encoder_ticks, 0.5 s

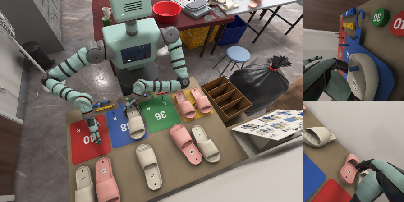R joints 15 76 -10 128 60 -73 72, 477 -342 926, 20 -1 -98, 98 -1 20, 81, tips 12 -18 99, 18 97 100, 3 98 101. L joints 60 17 -78 114 34 -81 31, 364 -128 827, 60 1 -80, -2 100 0, 80, tips 10 9 103, 18 -82 105, 4 -84 106. Torso joints 222. Base. Camera 804 -139 1715, -48 16 -86, 32 95 0
2220,2917,1934,3504,2733,1220,2871,81,12,-18,99,18,97,100,3,98,101,2731,2239,1166,3344,2436,1126,2402,80,10,9,103,18,-82,105,4,-84,106,222,0,0,2048

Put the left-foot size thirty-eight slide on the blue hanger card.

2219,2916,1934,3504,2732,1220,2871,81,12,-19,99,18,97,100,3,98,101,2727,2237,1161,3335,2423,1137,2400,66,10,-3,105,17,-74,106,4,-80,106,222,0,0,2048
